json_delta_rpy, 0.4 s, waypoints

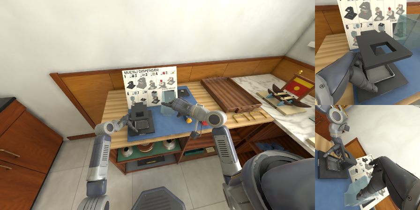R 489 -162 212, 61 22 -76, 45 70 56, 72, tips 15 -12 123, 15 106 124, 6 44 75, -10 40 66, -21 39 60. L 544 52 51, 1 -57 -82, -100 1 -2, 63, tips 14 6 125, 14 -100 125, 6 -44 65, -10 -42 57, -22 -41 52. Base. Camera 113 -16 653, 69 -13 -71, -19 -98 0

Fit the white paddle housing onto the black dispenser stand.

{"right": {"position": {"x": -0.3, "y": -0.5, "z": 0.3}, "thumb": {"thumb_x": -0.2, "thumb_y": 0.3, "thumb_z": 0.1}, "index": {"index_x": 0.3, "index_y": 0.1, "index_z": 0.5}, "middle": {"middle_x": -0.1, "middle_y": -0.5, "middle_z": 0.5}, "ring": {"ring_x": 0.0, "ring_y": 0.2, "ring_z": 0.3}, "little": {"little_x": 0.2, "little_y": 0.4, "little_z": 0.9}}, "left": {"position": {"x": 0.4, "y": 34.5, "z": 26.0}, "rotation": {"roll": 0.0, "pitch": -0.1, "yaw": 0.1}, "grip": 0.71, "thumb": {"thumb_x": 0.5, "thumb_y": 3.5, "thumb_z": -0.4}, "index": {"index_x": 0.8, "index_y": -3.6, "index_z": -0.5}, "middle": {"middle_x": 0.0, "middle_y": 0.2, "middle_z": 7.9}, "ring": {"ring_x": 0.0, "ring_y": 2.1, "ring_z": 7.5}, "little": {"little_x": 0.6, "little_y": 1.3, "little_z": 5.6}}, "base": {"forward": 0.0, "left": 0.3, "turn_left": 0.0}}
